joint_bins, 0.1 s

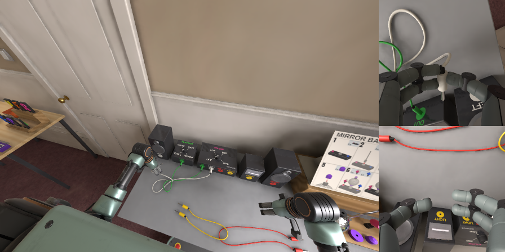R joints -15 24 132 25 -103 -88, 355 -281 176, 17 4 -98, -25 97 0, 26, tips 0 -22 129, 12 21 130, -12 21 130. L joints -1 19 98 22 -90 -120, 438 320 69, 11 -7 -99, 54 84 0, 6, tips 0 13 129, 12 -10 131, -12 -11 131. Torso joints 810. Base. Camera 131 22 815, 69 19 -70, 26 -96 0

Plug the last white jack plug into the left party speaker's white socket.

128 128 128 128 128 128 53 128 128 128 128 128 128 128 128 128 130 128 123 126 134 150 0 128 128 128 128 128 128 128 128 128 128 128 128 128
